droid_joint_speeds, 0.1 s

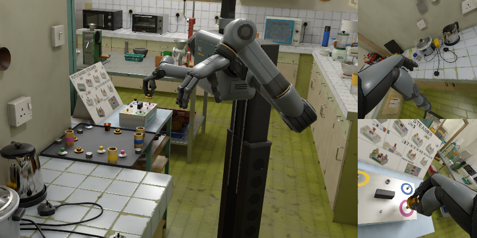R joints -49 16 43 124 25 -60 33, 148 -648 146, 2 -2 -100, 45 -89 3, 10, tips 16 32 123, 25 60 125, 6 57 124, -13 42 57. L joints -14 63 55 131 81 -102 16, 381 471 458, 0 0 -100, -100 0 0, 96, tips 17 13 122, 29 -106 123, 6 -107 125, -18 -107 121. Torso joints 800. Base. Camera 879 1476 791, -38 -87 -33, -92 38 5

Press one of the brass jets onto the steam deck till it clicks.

[-0.01, -0.09, -0.06, -0.03, -0.12, 0.11, 0.04, 1.00, 0.000, 0.000, 0.000, 0.000, 0.000, 0.000, 0.000, 0.000, 0.000, 0.000, 0.000, 0.000, 0.00, 0.00, 0.01, 0.00, 0.00, -0.01, 0.00, 0.00, 0.000, 0.000, 0.000, 0.000, 0.000, 0.000, 0.000, 0.000, 0.000, 0.000, 0.000, 0.000, -0.001, 0.000, 0.000, 0.00]
